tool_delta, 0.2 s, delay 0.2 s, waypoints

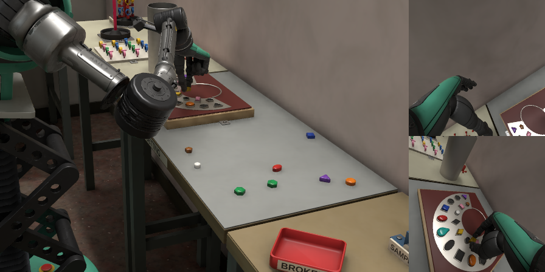R -32 489 1360, 1 100 2, 47 -2 88, 3, tips 15 32 124, 16 56 126, 7 44 69, -10 41 61, -22 40 55. L 19 192 1538, 0 100 0, -92 0 -39, 96, tips 15 12 123, 21 -106 124, 4 -106 125, -13 -107 122, -28 -104 102. Base. Camera 563, 1 42 91, 100 -3 0

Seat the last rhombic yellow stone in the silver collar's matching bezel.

R558531513500500492497t501506498i501494498m500500500r500500500l501500500 L500500500 B500500500
